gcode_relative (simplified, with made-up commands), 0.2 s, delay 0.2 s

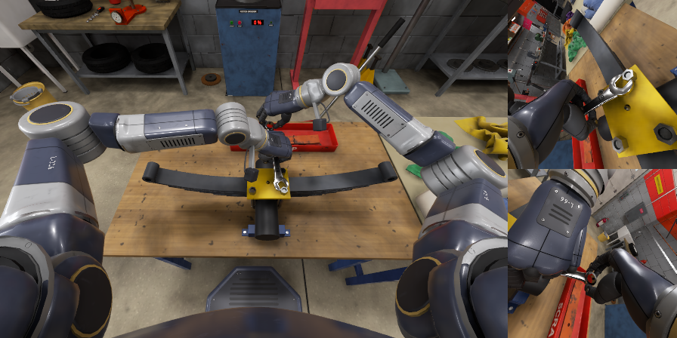R 560 -54 217, 26 13 -96, 11 98 16, 19, tips 14 32 123, 24 67 126, 6 65 126, -10 43 56, -22 41 51. L 455 -62 164, 26 4 -96, -13 99 0, 0, tips 17 -40 106, 19 -50 108, 7 -45 63, -10 -43 56, -22 -42 51. Base. Head 0 56. Camera 108 0 643, 55 0 -83, 0 -100 0

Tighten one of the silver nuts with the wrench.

T1 G91 G1 X-0.4 Y0.3 Z0.2 A0.2 B0.1 C0.0 S4.4
T1 M100 (thumb) 2.0 0.8 0.0
T2 G91 G1 X-1.3 Y0.0 Z0.7
